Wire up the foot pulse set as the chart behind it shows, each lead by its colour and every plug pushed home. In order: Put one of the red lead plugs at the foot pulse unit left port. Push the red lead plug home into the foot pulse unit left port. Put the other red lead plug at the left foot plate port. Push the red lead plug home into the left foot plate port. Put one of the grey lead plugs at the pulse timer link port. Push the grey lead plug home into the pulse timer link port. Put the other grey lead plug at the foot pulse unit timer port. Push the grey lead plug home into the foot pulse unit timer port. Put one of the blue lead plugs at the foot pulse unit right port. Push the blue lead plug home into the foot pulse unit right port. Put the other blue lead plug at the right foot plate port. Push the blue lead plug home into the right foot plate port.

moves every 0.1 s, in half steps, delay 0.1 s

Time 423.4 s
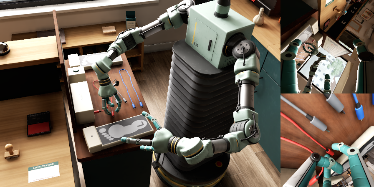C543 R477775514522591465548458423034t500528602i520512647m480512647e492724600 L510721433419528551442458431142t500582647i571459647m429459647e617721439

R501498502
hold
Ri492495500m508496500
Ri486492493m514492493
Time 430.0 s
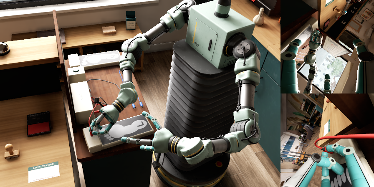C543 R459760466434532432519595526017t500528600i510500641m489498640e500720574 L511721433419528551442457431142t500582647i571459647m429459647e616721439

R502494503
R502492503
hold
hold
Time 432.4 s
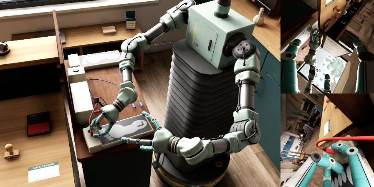C543 R459760466434533432520594527032t500528602i519511647m481511647e500720574 L510721433419528551442458431142t500582647i571459647m429459647e617721439

R499472506
R499466506
R500466507
hold
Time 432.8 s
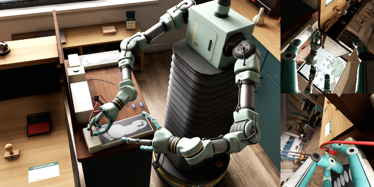C543 R458756466434533432519594527031t500528602i519511647m481511647e499718575 L510721433419528551442458431142t500582647i571459647m429459647e617721439

hold
hold
hold
hold
hold
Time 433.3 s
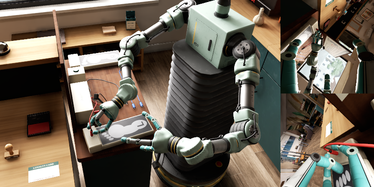C543 R458754467434533432520594527031t500528602i519511647m481511647e498717575 L510721433419528551442458431142t500582647i571459647m429459647e617721439

Ri493496500m508496500
Ri493496501m507496501
Ri493496501m508496500
Ri494497499m505497499
Ri496498499m504498499
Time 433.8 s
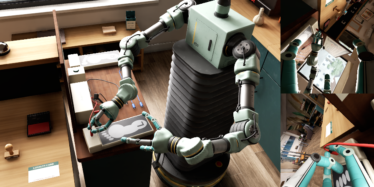C543 R458754467434533432520594527021t500528602i512507648m489507648e498717575 L510721433419528551442458431142t500582647i571459647m429459647e617721439

hold
Ri497498499m503498499
Ri495498498m505497498
Rt500500498i494497497m506496497
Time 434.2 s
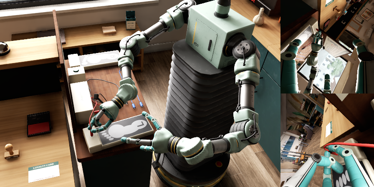C543 R458754467434533432520594527018t500528603i510505647m490506647e498717575 L510721433419528551442458431142t500582647i571459647m429459647e617721439

Rt500500497i493497497m507496496
Ri492497497
Ri491497496m508497495
hold
hold
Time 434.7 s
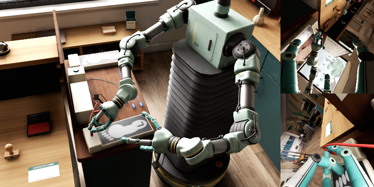C543 R458755467434533432520594527016t500528599i509504647m490504647e498717575 L510721433419528551442458431142t500582647i571459647m429459647e617721439

hold
hold
R501492504
hold
hold
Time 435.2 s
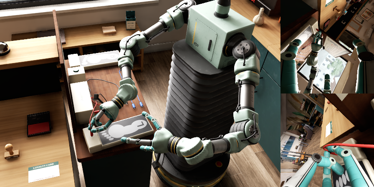C543 R458754467434533432520594527016t500528600i508504647m490504646e498717575 L510721433419528551442458431142t500582647i571459647m429459647e617721439

R501496504
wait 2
R501498502
R502500499
R504504499
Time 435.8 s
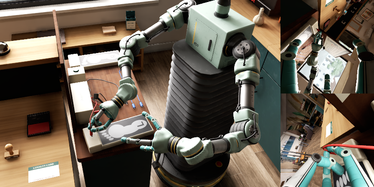C543 R458754467434533432520594527016t500528599i508503646m490503646e498717575 L510721433419528551442458431142t500582647i571459647m429459647e617721439

R503508500
R502514503
R502518503
R501520502
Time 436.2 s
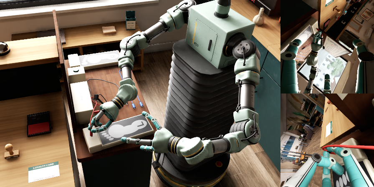C543 R458755466434532432519594526015t500528600i508501646m490501646e498718575 L511721433419528551442457431142t500582647i571459647m429459647e617721439

R501522502t500499499i501508501m502508502
Ri501515503m503513504
Ri501515503m502514504
Rt500500501i500515503m500515504
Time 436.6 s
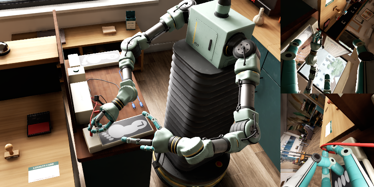C543 R459756466434532432519595526016t500527599i512501646m491499645e499719574 L511720433419528551442457431142t500582647i571459647m429459647e616721439

Ri495512502m502512501
Rt500501502i490509499m503506498
Rt500501502i490494495m503492496
Rt500501503i490487494m503488496
